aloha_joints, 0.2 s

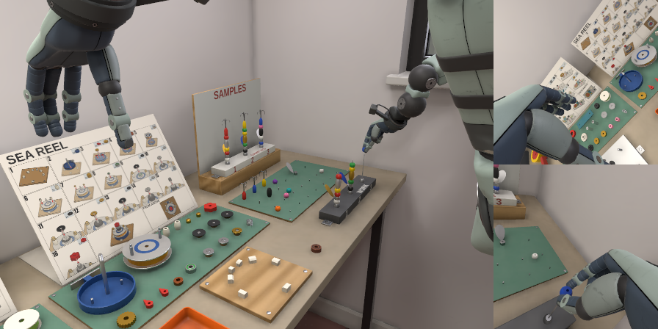R joints 161 57 7 129 52 28 27, 460 -393 918, 36 21 -91, 51 -86 0, 4, tips 13 27 105, 13 51 106, 6 37 57, -8 35 50. L joints 162 16 -65 67 -70 -44 6, 435 503 1198, -1 0 -100, -100 0 1, 81, tips 13 10 103, 18 -89 104, 3 -89 105, -11 -90 102. Torso joints 668. Base. Camera 107 697 1294, 56 -75 -36, -81 -59 -3
[2.822, 0.286, -1.129, 1.176, -1.217, -0.775, 0.101, 1.00, 0.013, 0.010, 0.103, 0.018, -0.089, 0.104, 0.003, -0.089, 0.105, -0.011, -0.090, 0.102, 2.814, 1.000, 0.119, 2.248, 0.902, 0.491, 0.475, 0.05, 0.013, 0.027, 0.105, 0.013, 0.051, 0.106, 0.006, 0.037, 0.057, -0.008, 0.035, 0.050, 0.668, 0.000, 0.000, 0.000]

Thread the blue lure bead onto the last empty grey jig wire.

[2.822, 0.286, -1.128, 1.175, -1.217, -0.775, 0.101, 1.00, 0.013, 0.010, 0.103, 0.018, -0.089, 0.104, 0.003, -0.089, 0.105, -0.011, -0.090, 0.102, 2.794, 1.000, 0.122, 2.244, 0.892, 0.503, 0.474, 0.00, 0.014, 0.034, 0.103, 0.014, 0.044, 0.103, 0.006, 0.037, 0.057, -0.008, 0.035, 0.050, 0.668, 0.000, 0.000, 0.000]
